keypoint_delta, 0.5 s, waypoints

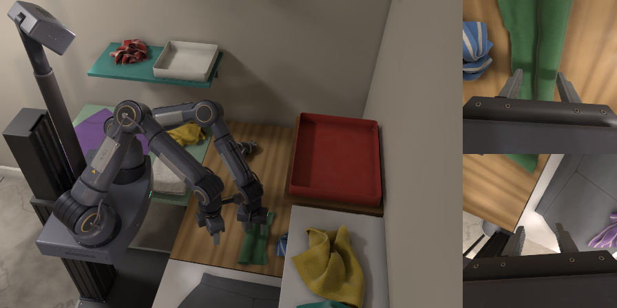R -83 1144 803, 0 100 0, 38 0 -92, 51. L 58 1364 977, 6 100 -1, -97 6 23, 57. Base. Camera 2154, -1 70 72, 100 2 0

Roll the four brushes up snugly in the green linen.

R500500500 L491518502499500501499500501 B500500500
